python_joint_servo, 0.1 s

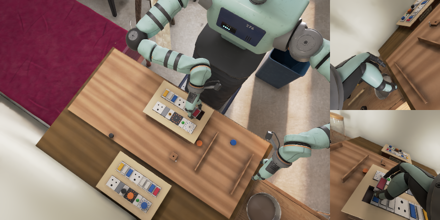R joints 72 34 -66 122 66 -106 145, 438 35 118, 5 40 -92, 99 -13 0, 26, tips 12 12 104, 13 64 105, 5 38 52. L joints 69 92 -63 113 88 -64 65, 512 351 170, 1 0 -100, -100 1 -1, 36, tips 13 -6 104, 13 -73 105, 5 -37 63. Torso joints 255. Base. Camera 708 57 1107, -20 -14 -97, -55 83 0
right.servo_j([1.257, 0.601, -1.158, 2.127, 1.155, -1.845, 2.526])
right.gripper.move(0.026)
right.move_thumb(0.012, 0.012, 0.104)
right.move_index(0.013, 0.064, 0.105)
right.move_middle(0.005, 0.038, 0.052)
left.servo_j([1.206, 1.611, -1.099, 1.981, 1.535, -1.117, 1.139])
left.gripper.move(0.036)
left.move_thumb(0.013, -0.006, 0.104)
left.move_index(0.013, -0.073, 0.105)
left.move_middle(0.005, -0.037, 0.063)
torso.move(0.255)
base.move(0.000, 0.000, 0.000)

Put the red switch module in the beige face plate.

right.servo_j([1.240, 0.578, -1.172, 2.117, 1.105, -1.754, 2.414])
right.gripper.move(0.011)
right.move_thumb(0.014, 0.025, 0.103)
right.move_index(0.014, 0.051, 0.103)
right.move_middle(0.005, 0.037, 0.053)
left.servo_j([1.205, 1.610, -1.099, 1.980, 1.534, -1.117, 1.140])
left.move_middle(0.005, -0.036, 0.063)
